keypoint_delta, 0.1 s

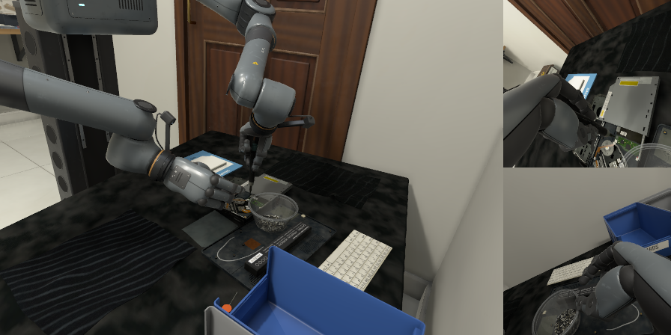R -17 323 556, 72 50 48, 56 -1 -83, 8, tips 16 29 123, 25 64 125, 6 44 75, -13 40 67. L 31 334 713, -7 100 1, 27 3 -96, 8, tips 16 -34 123, 24 -57 124, 6 -59 124, -14 -43 56. Base. Camera 960, 3 44 90, 100 -7 0

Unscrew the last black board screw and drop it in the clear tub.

R500500500500500500500500500t500500501i500499500m500500500r500500500 L500505500498500507502500493t505464482i499518491m500520488r500500500 B500500500
